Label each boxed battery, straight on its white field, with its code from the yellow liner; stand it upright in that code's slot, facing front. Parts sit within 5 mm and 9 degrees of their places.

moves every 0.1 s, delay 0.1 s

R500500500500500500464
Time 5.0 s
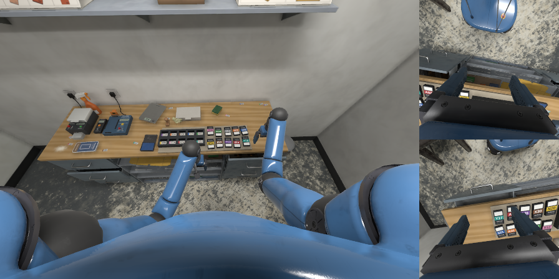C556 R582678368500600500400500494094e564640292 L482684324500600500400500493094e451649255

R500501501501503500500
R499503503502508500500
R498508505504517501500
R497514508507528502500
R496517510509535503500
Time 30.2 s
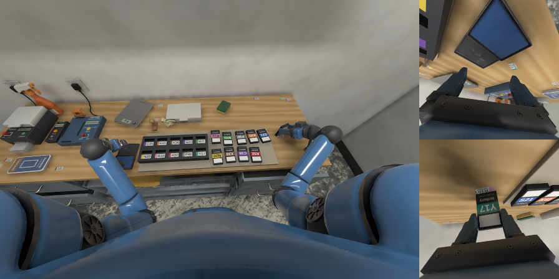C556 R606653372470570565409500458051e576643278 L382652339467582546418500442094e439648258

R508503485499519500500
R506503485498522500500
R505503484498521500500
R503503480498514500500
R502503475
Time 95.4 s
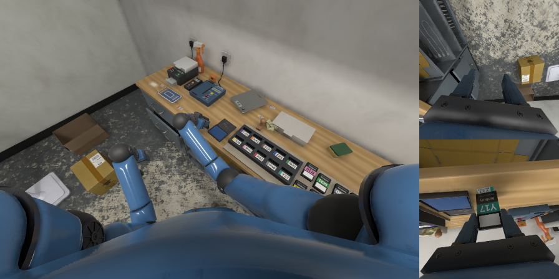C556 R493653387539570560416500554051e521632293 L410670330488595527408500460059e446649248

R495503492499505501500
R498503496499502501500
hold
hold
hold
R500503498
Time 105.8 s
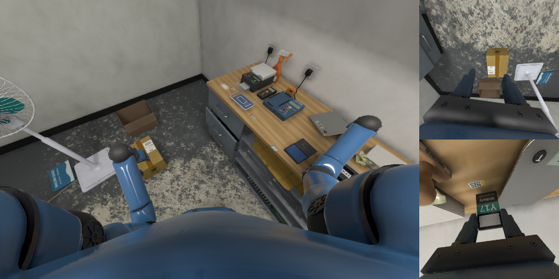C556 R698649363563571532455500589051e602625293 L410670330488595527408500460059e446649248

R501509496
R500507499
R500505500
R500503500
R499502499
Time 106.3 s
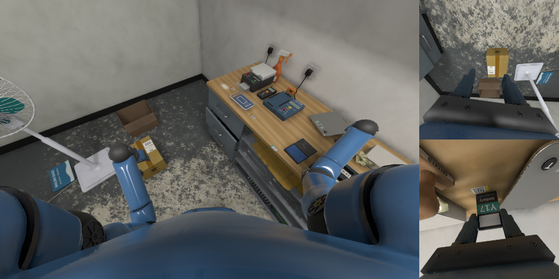C556 R698653362563571532455500589051e601626292 L410670330488595527408500460059e446649248

R498502499
R497502498
R497502498
R497502499
R497502499500501501500
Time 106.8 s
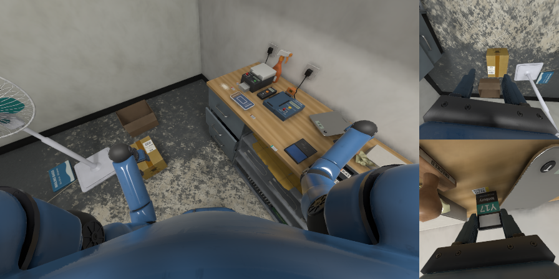C556 R697653361564570532455500589051e600627291 L410670330488595527408500460059e446649248

R496502498500505501500
R495502497500510501500
R493502496500516501500
R490502496500520501500
R486502496500520501500
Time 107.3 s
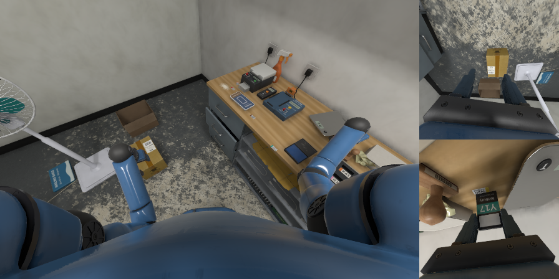C556 R695653360569570520472500596051e598628293 L410670330488595527408500460059e446649248

R482502496500518501500
R478502497500511501500
R474502498
R473502498500502501500
R474502498500503501500
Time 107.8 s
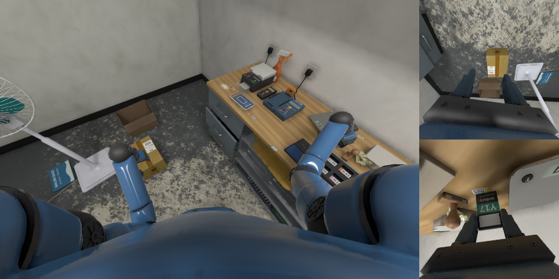C556 R685653358572570506492500600051e592630295 L410670330488595527408500460059e446649248

R478502499500509501500
R481502499500516501500
R480502501500517501500
R478502502500515501500
R478502503500515502500
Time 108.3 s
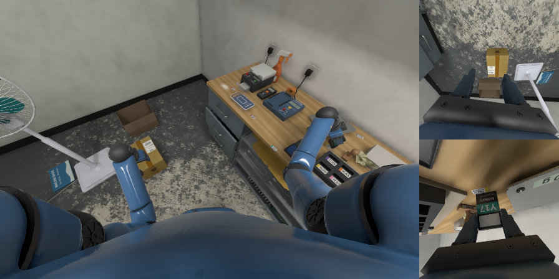C556 R672653357571569490514500599051e587630298 L410670330488595527408500460059e446649248

R480502503500517502500
R484502503500520501500
R488502503500522501500
R490502504501523501500
R489502506501522501500
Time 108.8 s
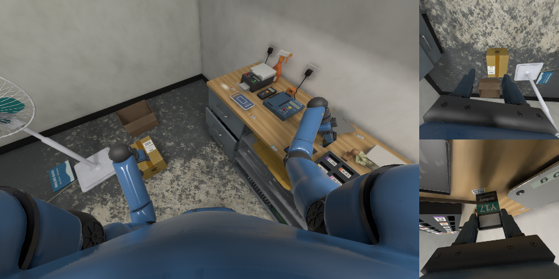C556 R664653359563570466548500588051e587623309 L410670330488595527408500460059e447649248

R484502510500516501500
R480502514500509500500
R479502517500504500500
R480502518501501501500
R481502518501497501500
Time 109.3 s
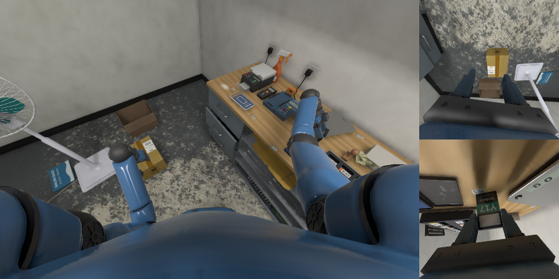C556 R655653366555570453565500576051e588609320 L410670330488595527408500460059e447649248

R482502516501493501500
R487502511501491501500
R493502507501491501500
R497502503
hold
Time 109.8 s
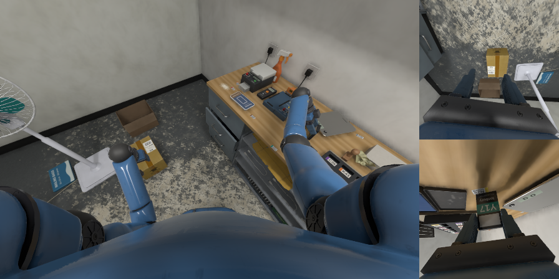C556 R648653371559570460556500583051e583612321 L410670330488595527408500460059e447649248

hold
R499502502500498500500
R497502503500494500500
R494502505501487501500
R490502507501481501500
R488502507500478501500
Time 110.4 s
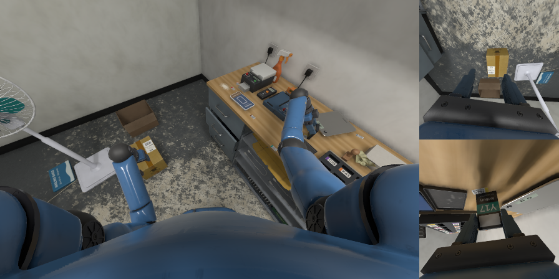C556 R646653373563570467546500589051e580617317 L410670330488595527408500460059e446649248

R488502506500477501500
R487502505500476501500
R485502504500477501500
R480502502500482501500
R475502501500487501500
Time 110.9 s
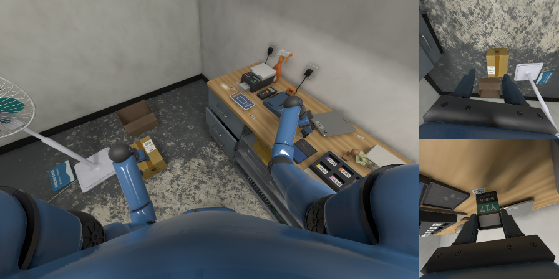C556 R639653376571570496505500600051e573631304 L410670330488595527408500460059e446649248

R473502500500493501500
R473502499500497501500
R472502498
R472502498
R472502498
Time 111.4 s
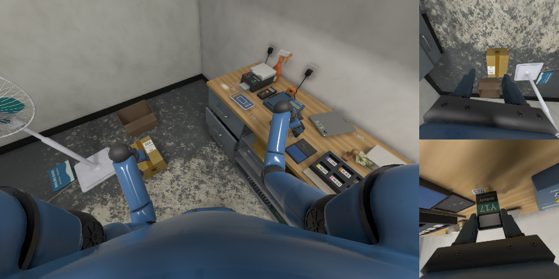C556 R625653375571570506492500600051e566637298 L410670330488595527408500460059e446649248

R472502498
R472502498
R473502498
R473502499500497501500
R474502499500493501500
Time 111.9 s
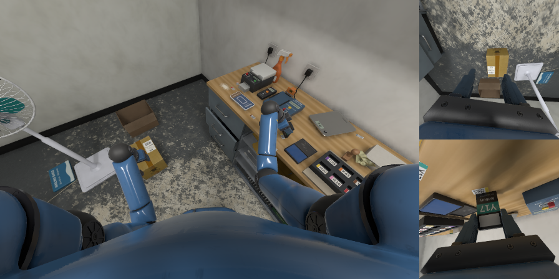C556 R611653374571570506492500600051e560638296 L410670330488595527408500460059e446649248

R478502499500486501500
R482502498500479501500
R484502497499477502500
R484502496499477502500
R482502493500481501500
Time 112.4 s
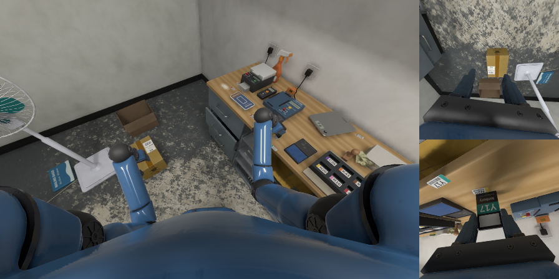C556 R600653373568570523468500595051e557643285 L410670330488595527408500460059e446649248

R480502490500487500500
R483502491499493501500
R489503493
R495503496
hold
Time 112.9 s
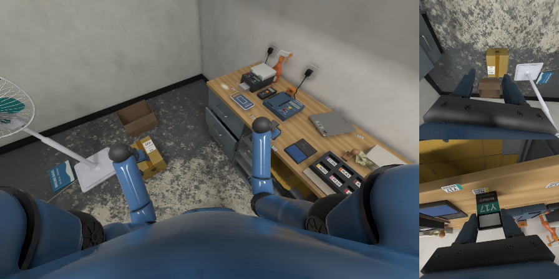C556 R591653369560570539445500584051e555647274 L410670330488595527408500460059e447649248

hold
R499503499
R498503499
R495503497499499501500
R491503495
R490503494499498501500
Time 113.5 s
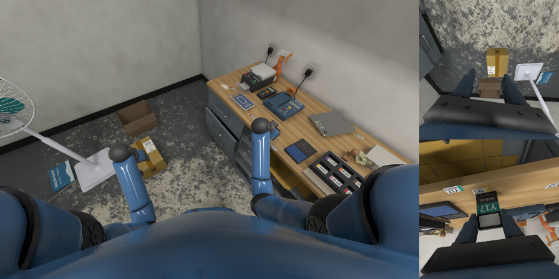C556 R590653368560570539445500584051e555647273 L410670330488595527408500460059e446649248

R491503494
R493503495
R495503496
R496503497
hold
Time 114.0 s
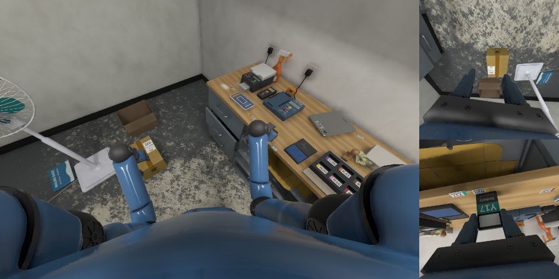C556 R586653366560569541444500583051e554648270 L410670330488595527408500460059e446649248

hold
R499503499
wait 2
R501503500
R502502501
R503500502
R504496502
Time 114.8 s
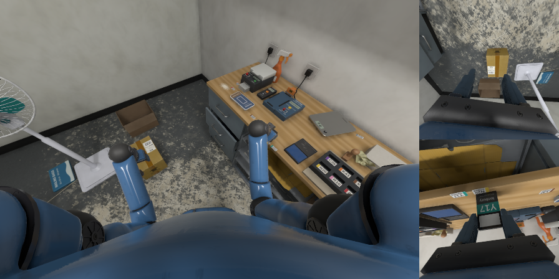C556 R586653366559570540444500583051e554647271 L410670330488595527408500460059e447649248

R504490502
R502486501
R500490500
hold
hold
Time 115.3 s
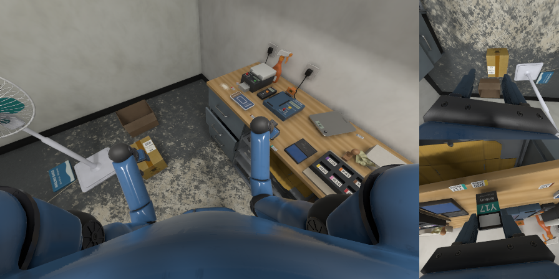C556 R587649366559570540444500583051e554647273 L410670330488595527408500460059e446649248

hold
R507500502500499500500
R516499505500497500500
R530498510500495501500
R542498513500493501500
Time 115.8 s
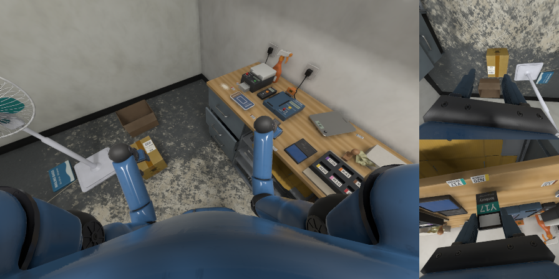C556 R590649367558570541442500581051e555647274 L410670330488595527408500460059e446649248

R550498516500491501500
R554498517500491500500
R555497517500491500500
R554497517500490500500
R555497518500490499500
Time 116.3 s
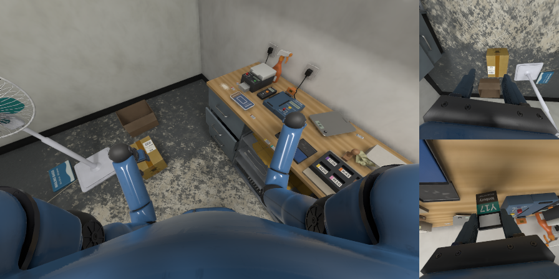C556 R617648376550572549430500571051e565644281 L410670330488595527408500460059e446649248

R555497518501491499500
R552496516501492499500
R546497514501492499500
R533498511501494500500
R521498507501496500500
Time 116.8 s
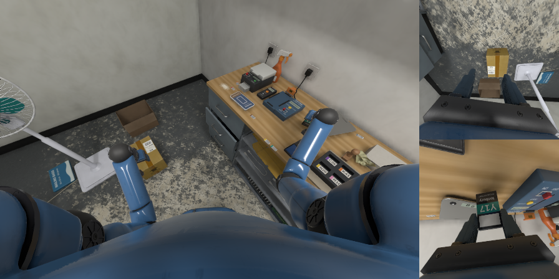C556 R647647386541571558418500558051e580637291 L410670330488595527408500460059e446649248

R509498503
hold
hold
hold
R500499500 L500499500
R500495500e500495501 L500495500e500495500
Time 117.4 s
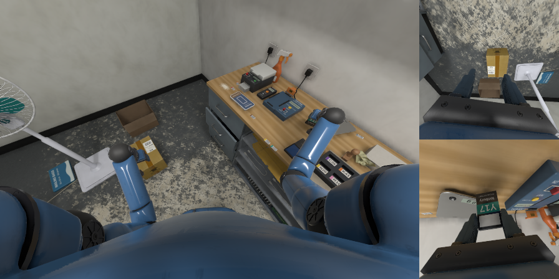C556 R651646388539570559417500556051e584634293 L410670330488595527408500460059e446649248

R500487500e500487500 L500487500e500487500
R500479500e500480501 L500480500e500481500
R500474499e501478501 L500475499e499479501
R500474499e501478501 L500474499e499479502
R500478500e500479501 L500478500e500480501
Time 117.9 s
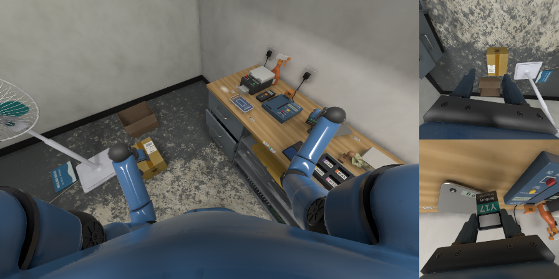C556 R651645388539571559417500556051e585634293 L410669330488595527408500460059e446649249

R500480501e500480500 L500481500e500480500
R500482500e499481500 L500483500e501480499
R500487500e498483498 L500488500e501482497
hold
hold
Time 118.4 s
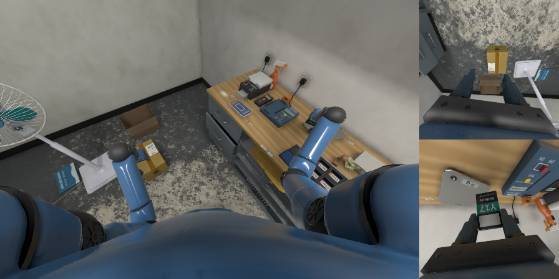C556 R651646388539571559417500556051e585634293 L410670330488595527408500460059e446649248

hold
R500499500
hold
B501498498
B507492488
